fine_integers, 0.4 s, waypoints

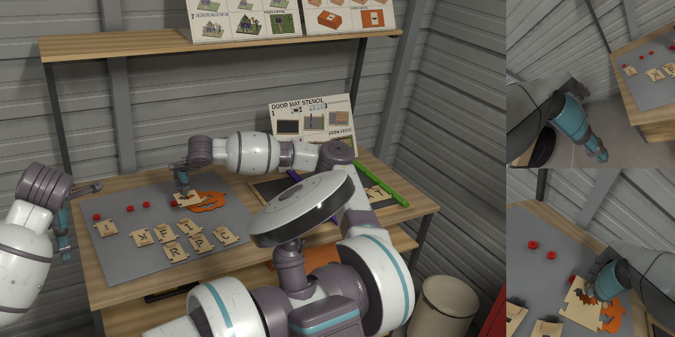R 833 37 94, 1 0 -100, 100 2 1, 6, tips 21 50 153, 30 76 154, 6 76 154. L 455 476 303, 0 1 -100, -97 -26 0, 119, tips 21 14 152, 30 -130 154, 6 -130 154. Base. Camera -449 439 1021, 75 -40 -53, -44 -90 6
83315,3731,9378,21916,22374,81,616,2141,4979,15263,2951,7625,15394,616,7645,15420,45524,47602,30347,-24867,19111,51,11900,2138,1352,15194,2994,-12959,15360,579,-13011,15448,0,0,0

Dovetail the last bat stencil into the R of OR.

81437,-10790,9352,22026,22298,-61,0,2412,7215,14336,2892,6195,14919,649,6859,15130,45500,47597,30326,-24863,19104,82,11900,2137,1351,15194,2994,-12958,15361,579,-13009,15449,-5,17,3
